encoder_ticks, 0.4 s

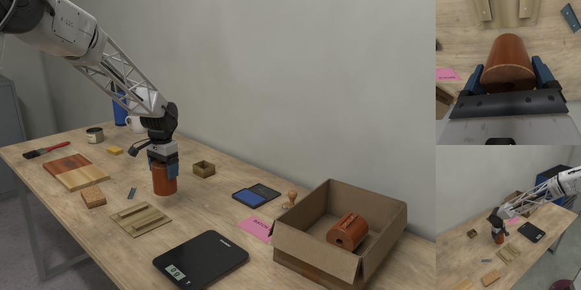R joints -29 12 26 92 0 50 22, 743 394 142, 0 0 -100, -12 99 0, 80. Camera 141 -567 686, 61 70 -38, 75 -66 -2
1722,2181,2341,3100,2045,2617,2297,80

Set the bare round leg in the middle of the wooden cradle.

1688,2110,2369,3189,2046,2574,2330,68
